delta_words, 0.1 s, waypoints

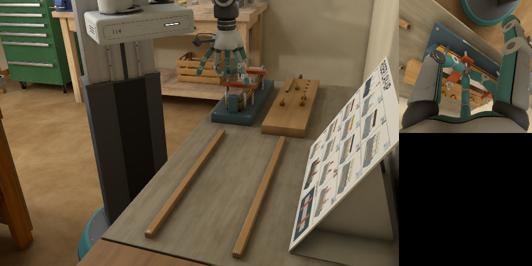R 74 394 1235, 0 100 0, 65 0 76, 17, tips 0 -16 132, 94 -31 142, 10 13 133, -10 14 132, -96 -31 142. Camera 491, -2 44 90, 100 5 0

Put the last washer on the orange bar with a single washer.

R down 8 away 2 tipaway 0 close 15t500503498i500500500m498497498r502497498l500500500
